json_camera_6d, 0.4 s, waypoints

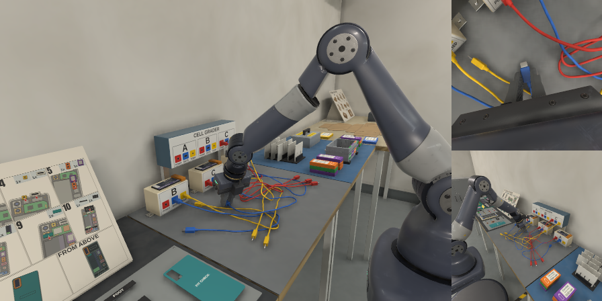R 3 168 833, -17 77 61, 87 -17 45, 16. Base. Camera 410, -4 -96 -28
{"arm": {"position": [0.003, 0.168, 0.833], "rotation": [-0.455, -0.611, 0.648, 0.874, -0.169, 0.455], "gripper": 0.016}, "base": [0.000, 0.000, 0.000]}

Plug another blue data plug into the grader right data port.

{"arm": {"position": [0.003, 0.059, 0.823], "rotation": [-0.537, -0.597, 0.596, 0.817, -0.192, 0.544], "gripper": 0.000}, "base": [0.000, 0.000, 0.000]}
